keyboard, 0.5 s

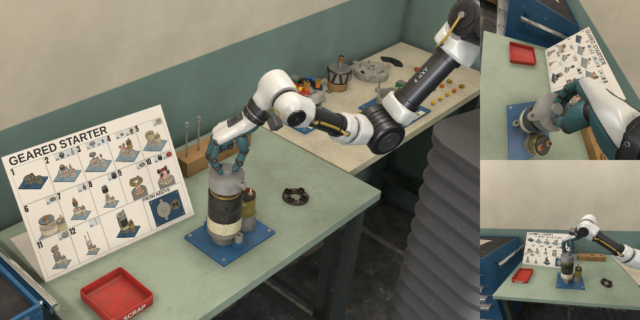R 15 885 1293, 0 100 0, -99 0 -11, 18, tips 15 30 124, 23 64 125, 6 63 125, -10 42 56, -22 42 51. Base. Camera 1107, 3 56 83, 100 -5 0

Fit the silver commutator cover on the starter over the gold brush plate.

> f12 x15
